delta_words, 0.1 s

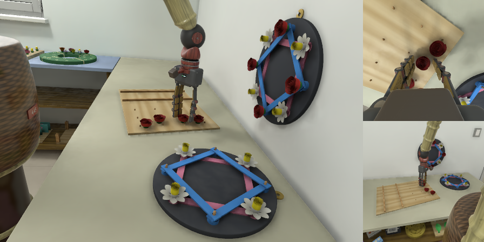R 44 338 783, 0 100 0, 77 0 -64, 55. Base. Camera 1161, 4 42 90, 100 -10 0

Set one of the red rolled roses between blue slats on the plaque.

R left 1 down 1 tipaway 0 close 25 B500500500
